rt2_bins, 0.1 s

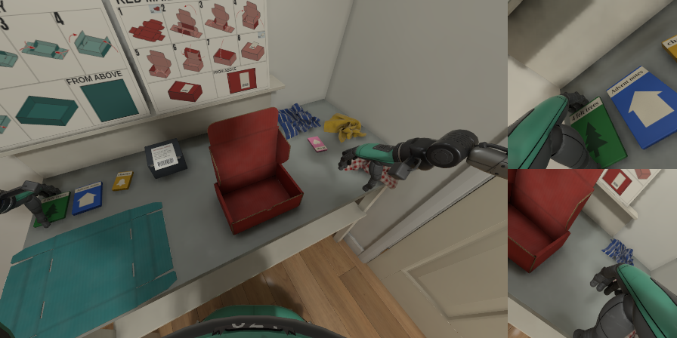R 458 -286 934, 4 3 -100, 86 50 5, 70, tips 16 4 124, 21 89 125, 4 89 125, -12 90 122, -28 92 108. L 420 642 810, -2 -4 -100, -90 -44 4, 96, tips 4 3 124, 21 -118 117, 4 -119 118, -13 -119 115, -28 -115 95. Base. Head 0 45. Camera 107 -1 1362, 66 0 -75, 0 -100 0

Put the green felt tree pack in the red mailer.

0 128 128 128 128 128 128 68 128 128 128 128 128 128 128 128 128 128 128 128 128 128 128 127 127 140 128 128 128 14 128 128 128 128 128 128 128 128 128 128 128 128 128 128 128 128 128 128 128 128
